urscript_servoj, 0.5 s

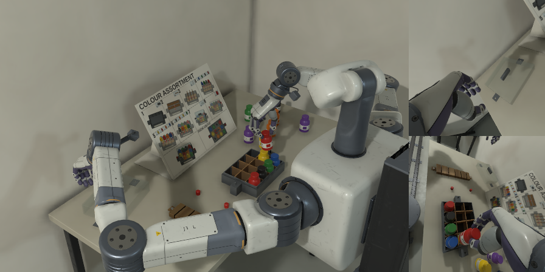R joints 81 63 -71 113 96 -74 -11, 482 -221 942, -9 -13 -99, 49 86 -16, 22, tips 15 28 124, 24 64 126, 6 65 125, -10 43 56, -22 42 51. L joints 88 65 -78 96 71 -69 32, 616 370 971, 0 0 -100, -100 0 0, 30, tips 15 -24 124, 21 -69 126, 4 -69 125, -12 -70 122, -28 -72 109. Torso joints 607. Base. Camera -391 857 1833, 62 -56 -55, -68 -73 -2
servoj([1.4161, 1.0937, -1.2453, 1.9674, 1.6824, -1.2918, -0.1900]) # right
rq_move(198) # right
set_thumb([0.015, 0.028, 0.124]) # right
set_index([0.024, 0.064, 0.126]) # right
set_middle([0.006, 0.065, 0.125]) # right
set_ring([-0.010, 0.043, 0.056]) # right
set_little([-0.022, 0.042, 0.051]) # right
servoj([1.5406, 1.1403, -1.3551, 1.6697, 1.2451, -1.2032, 0.5600]) # left
rq_move(175) # left
set_thumb([0.015, -0.024, 0.124]) # left
set_index([0.021, -0.069, 0.126]) # left
set_middle([0.004, -0.069, 0.125]) # left
set_ring([-0.012, -0.070, 0.122]) # left
set_little([-0.028, -0.072, 0.109]) # left
set_torso([0.607])
set_base([0.000, 0.000, 0.0000])

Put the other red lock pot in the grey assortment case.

servoj([1.4593, 0.9212, -1.3155, 1.9175, 1.6050, -1.3361, -0.0597]) # right
rq_move(236) # right
set_thumb([0.016, 0.042, 0.120]) # right
set_index([0.023, 0.056, 0.123]) # right
set_middle([0.006, 0.059, 0.123]) # right
set_ring([-0.010, 0.044, 0.055]) # right
set_little([-0.021, 0.041, 0.052]) # right
servoj([1.5431, 1.1408, -1.3533, 1.6695, 1.2480, -1.2059, 0.5585]) # left
set_little([-0.027, -0.072, 0.109]) # left
set_torso([0.605])
set_base([0.000, 0.000, -0.0001])
